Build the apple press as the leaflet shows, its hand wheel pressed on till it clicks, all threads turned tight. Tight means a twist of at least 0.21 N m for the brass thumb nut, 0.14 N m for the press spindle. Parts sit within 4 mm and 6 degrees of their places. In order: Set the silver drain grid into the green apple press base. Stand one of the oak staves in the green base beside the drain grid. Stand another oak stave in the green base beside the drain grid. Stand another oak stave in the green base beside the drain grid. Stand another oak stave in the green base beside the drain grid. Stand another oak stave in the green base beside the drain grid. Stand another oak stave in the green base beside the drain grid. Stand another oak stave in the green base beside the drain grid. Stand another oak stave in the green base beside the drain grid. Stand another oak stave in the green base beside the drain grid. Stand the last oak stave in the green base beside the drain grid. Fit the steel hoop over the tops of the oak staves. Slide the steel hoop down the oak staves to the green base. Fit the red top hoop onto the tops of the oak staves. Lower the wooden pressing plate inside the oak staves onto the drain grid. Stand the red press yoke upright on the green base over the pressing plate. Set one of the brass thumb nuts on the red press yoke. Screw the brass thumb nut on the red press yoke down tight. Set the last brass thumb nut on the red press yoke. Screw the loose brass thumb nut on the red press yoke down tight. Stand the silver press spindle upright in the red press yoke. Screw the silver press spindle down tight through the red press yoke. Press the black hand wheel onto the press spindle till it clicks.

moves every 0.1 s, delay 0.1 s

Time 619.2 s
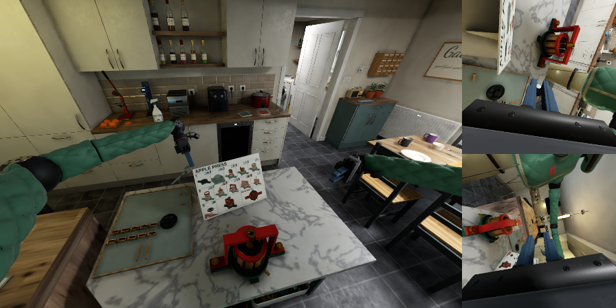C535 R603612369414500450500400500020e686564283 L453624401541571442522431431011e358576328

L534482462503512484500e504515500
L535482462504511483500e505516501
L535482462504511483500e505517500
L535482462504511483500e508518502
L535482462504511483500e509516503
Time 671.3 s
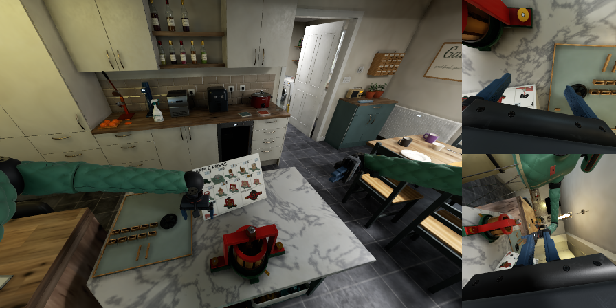C534 R603612370414500450500400500020e686563285 L461665358500600500400500494108e346572319

L459524515500480500500
L459524516500480500500e488510485
L460524516501481500500e490509487
L459525516501480500500e491511487
L459525515500480500500e492511488
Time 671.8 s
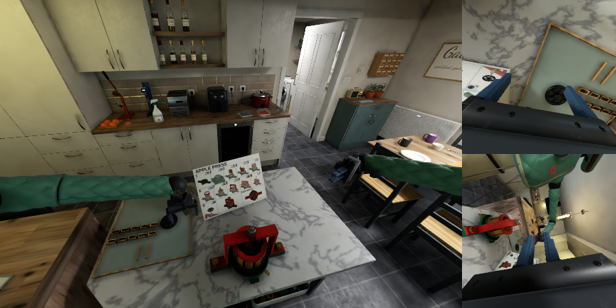C534 R603612370414500450500400500020e686563285 L441678367500600500408500460108e337577309

L459523515500480500500
L460524515500481500500
L460524516501481501500
L464523514501483501500
L471519510500487500500
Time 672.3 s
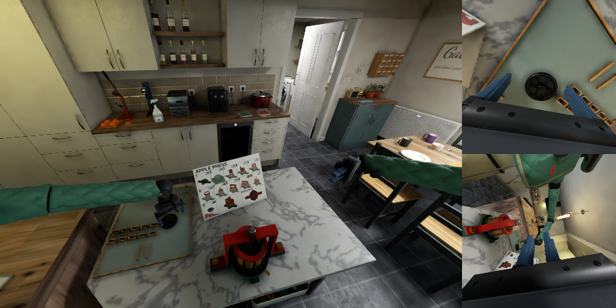C534 R603612370414500450500400500020e686563285 L420691375500600500428500431108e332582301

L482513505500492500500
L493505502
L498501500501499500500
L500499499
hold
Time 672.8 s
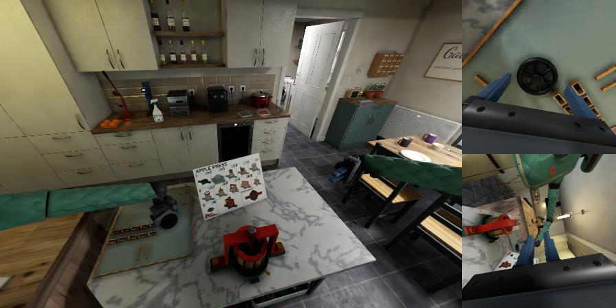C534 R603612370414500450500400500020e686563285 L412697378500600500438500422108e332585298

hold
hold
L500499499
hold
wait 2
L499507499
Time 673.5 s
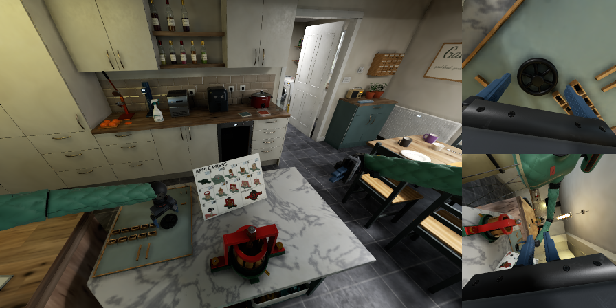C534 R603612370414500450500400500020e686563285 L412697378500600500438500422108e331585298

L499516499
L499520498e510510510
L500517499
L499509500
hold
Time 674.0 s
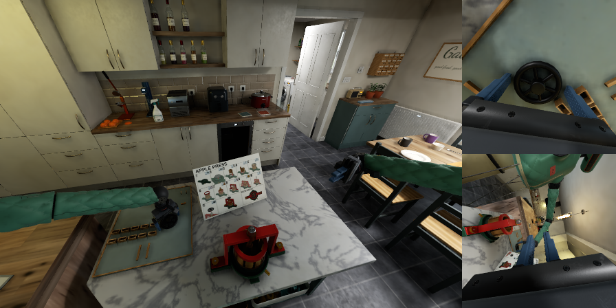C534 R603612370414500450500400500020e686563285 L413705379500600500438500422108e333587300

hold
L499500498500500500460
L499500498500500500460
L499500498500500500460
L499500499500500500460
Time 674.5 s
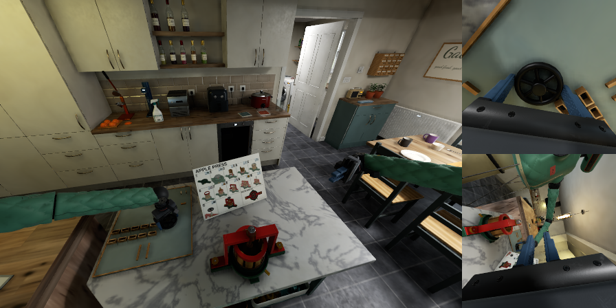C534 R603612370414500450500400500020e686563285 L412705379500600500438500422092e333588300

L499500499500500500490
L499500499500500500490
L501494498500500500490
L506482496500501500500
L517471492500503500500
L532467485500506500500
L541469480500508500500
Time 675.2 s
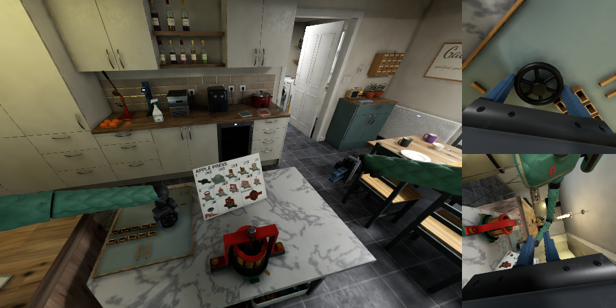C534 R603612370414500450500400500020e686563284 L416699377500600500436500423091e333586300

L545469480500509500500e513492519
L545469480500508500500e515491521
L545470480500508500500e517493522
L545470480500508499500e518495522
L545470480499509499500e520494524
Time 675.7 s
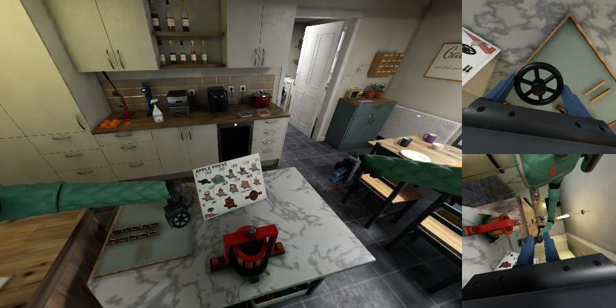C534 R603612370414500450500400500020e686564285 L438684368499600501426500433091e337581307

L545469479499508500500
L544469480500508500500
L545470479500508500500
L545469480500509500500
L544470480500509500500e532491529
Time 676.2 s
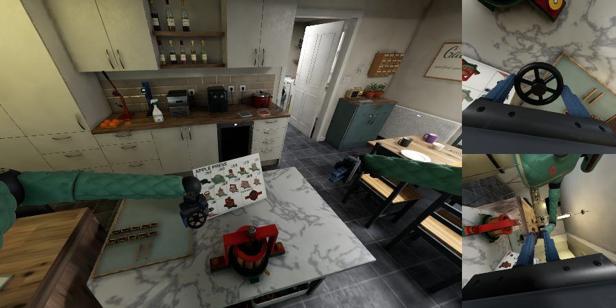C534 R603612370414500450500400500020e686563285 L462669358500600500417500444091e347578319

L545469479500508499500e535491529
L545469479500508499500e535491528
L545469479500508499500e538491528
L545469480500508500500
L545470480500508500500
